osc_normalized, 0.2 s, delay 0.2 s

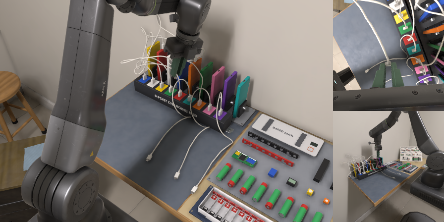R 586 85 214, -15 18 -97, 92 -33 -20, 11. Base. Camera -119 -424 836, 58 46 -67, 60 -80 -2

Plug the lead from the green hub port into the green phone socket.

[0.315, -0.063, -0.028, 0.256, -0.161, 0.160, 1.00, 0.000, 0.000, 0.000]
